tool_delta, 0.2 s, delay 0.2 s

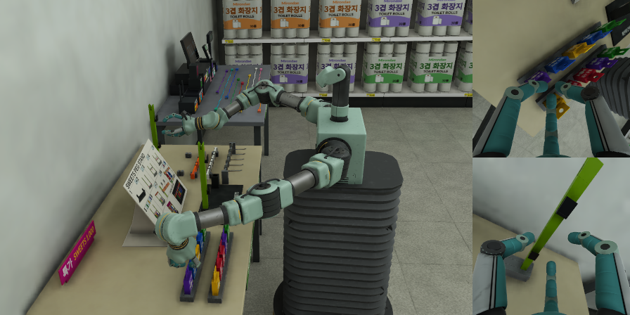R -362 827 2040, -98 17 10, 10 -1 99, 62, tips 0 -39 146, 34 20 147, -34 19 146. L -185 920 1157, 5 87 48, 9 -49 87, 15, tips 0 16 146, 13 -7 146, -13 -8 146. Base. Camera 1052, -1 44 90, 100 3 0

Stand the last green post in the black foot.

R500505503500500500501t500500500i500501500m500500500 L500500500500500500501t500500500i500500500m500500500 B500500500
